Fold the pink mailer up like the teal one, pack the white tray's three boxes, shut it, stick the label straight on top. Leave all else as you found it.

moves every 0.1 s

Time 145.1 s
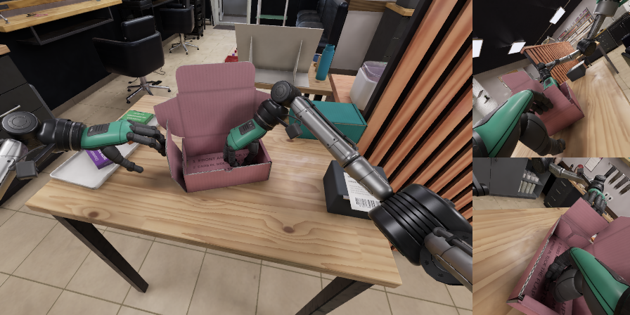C544 R505604351501600500402501478000t515541621i520553623m504557623r488561621l472563609e571572293 L453586339554583513420555479064t515493625i520415625m504414625r488415622l472413609e402583251 E494534

L526506507t500496500m500505500
L523504507500500499500t500496500i500505500m500505500r500505500l500505500
L518505506500500500500t500496500m500505500l500503500
L514507505499500502500t500496500i500504500m500505500r500505500l500505500
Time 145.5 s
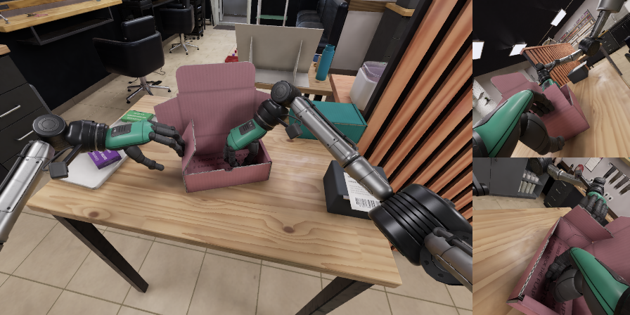C544 R505604352501600500402501478000t515541621i520553623m504557623r488561621l472563609e571572293 L462587341555582514421557479052t515488625i521423625m504420625r488420622l472419609e406585254 E494534

L512510505499500503500t500496500m500504500r500504500l500503500
L512511505499500503500t500496500i500502501m500504500r500504500l500503500
L511511505499500504500t500496500
L511510505498500505500t500499500m500499501r499500500l501500500
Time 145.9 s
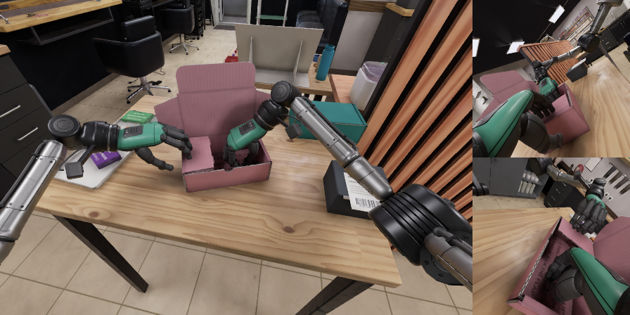C544 R505604352501600500402501478000t515541621i520553623m504557623r488561621l472563609e571572293 L466590342552584513418554479043t515483625i521426626m504426624r488425622l472423609e408585255 E494534

L512506509498500506500t500499500i500499500r500499500l500499500
L513504513497500508500i500498500m500499501r500499500l500499500
L510504511497500511500
L506507506496500514500t500499500i500501500r500502500l500502500
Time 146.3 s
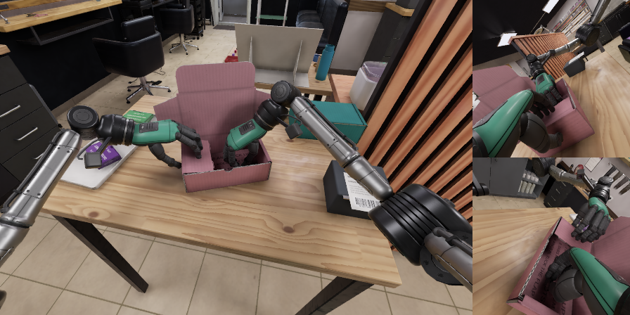C544 R505604351501600500402501478000t515541621i520553623m504557623r488561621l472563609e571572293 L471591345542590510413544477044t515483625i521425626m504424626r488424622l472422609e410583261 E494534

L503508503496500516500t500498500i500501500m500502500r500501500l500501500
L503509503495500517500t500497500i500501500m500501500r500503500l500503500
L502510503496500516500t500496499i500503499m500501499r500506500l500506500
L501511503496500514500t500493499i500505499m500502499l500505500
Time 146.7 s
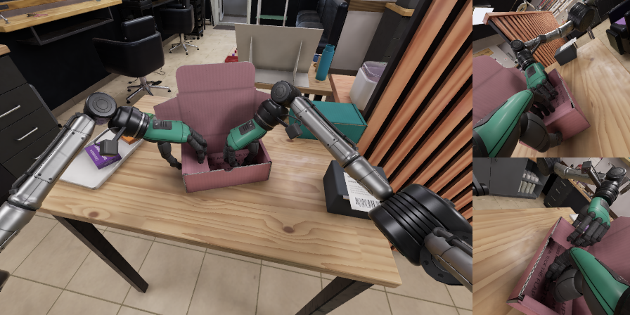C544 R505604351501600500402501478000t515541621i520553623m504557623r488561621l472563609e571572293 L471594345521598505405521475039t516480624i521426625m504425625r488428622l472426609e410578266 E494534

L500512502496500513500
L499513502496500512500t500495499m500502500r500501500l500502500
L499513502497500510500t500496499i500502500m500502500r500501500l500502500
L499511502498500508500t500497500i500502500m500502500l500502500
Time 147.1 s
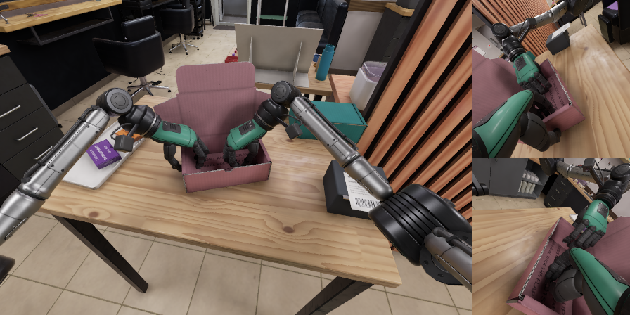C544 R505604352501600500402501478000t515541621i520553623m504557623r488561621l472563609e571572293 L470598345504600500403504474031t516474623i521430625m504427625r488430621l472430609e411575270 E494534

L498508501498500506500i500503500m500502500r500502500
L498507501498500505500t500496500i500503500m500502500l500502500
L497505501t500494499i500504500m500503500l500502500
L497503501t500493499i500505500m500503500l500503500
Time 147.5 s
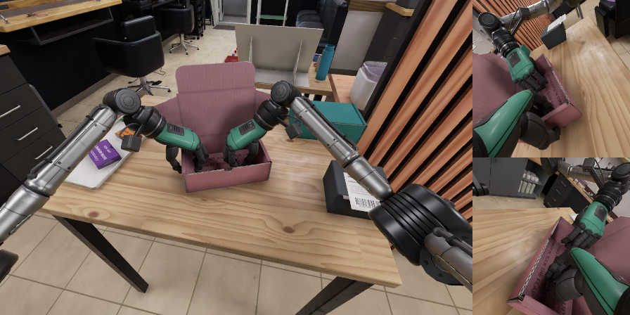C544 R505604351501600500402501478000t515541621i520553623m504557623r488561621l472563609e571572293 L469600345496600499403496474025t516471623i521432625m504430625r488432621l472432609e412574271 E494534

L496502501t500492498i500507499m500504500r500502500
L496502501t501492498i500508498m500504499l501503500
L496501501500500499500t501490497i500509498m500505499r500503499
L497500501500500498500t501489497i499510498
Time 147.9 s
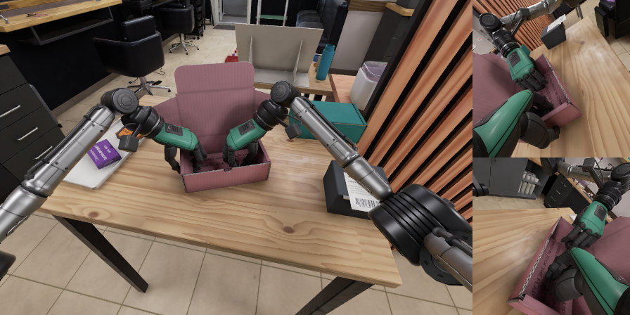C544 R505604351501600499402501478000t515542621i520554623m504557623r488561621l472563609e571572293 L469600344497600499403497474022t516469623i521433625m504432625r488432621l473435609e411574270 E494534

L497500502500500498500t501488497m500505499l500501500
L497499502500500498500t501487496i499511497m500506498l500501500
L497499502500500498500t501486496i500512497m500506498l500502500
L498499502501500498500t501485495i500513496m500506498r500503500
